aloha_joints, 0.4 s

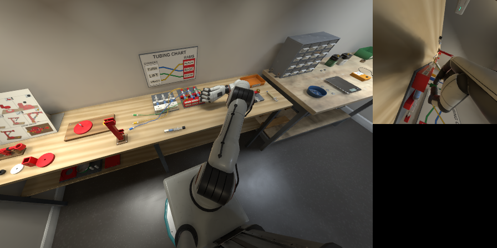R joints 45 69 54 17 130 105, 693 -266 926, 81 51 -30, -53 85 0, 0, tips 25 52 154, 26 80 157, 9 64 89, -14 61 79, -31 59 72. Torso joints 532. Base. Camera 10 127 1589, 55 -22 -81, -37 -93 0
[0.790, 1.196, 0.939, 0.302, 2.261, 1.837, 0.00, 0.025, 0.052, 0.154, 0.026, 0.080, 0.157, 0.009, 0.064, 0.089, -0.014, 0.061, 0.079, -0.031, 0.059, 0.072, 0.532, 0.000, 0.000, 0.000]

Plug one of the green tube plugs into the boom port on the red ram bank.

[0.789, 1.205, 0.932, 0.303, 2.258, 1.837, 0.00, 0.027, 0.060, 0.151, 0.028, 0.071, 0.152, 0.009, 0.064, 0.089, -0.014, 0.061, 0.079, -0.031, 0.059, 0.072, 0.531, 0.000, 0.000, 0.000]
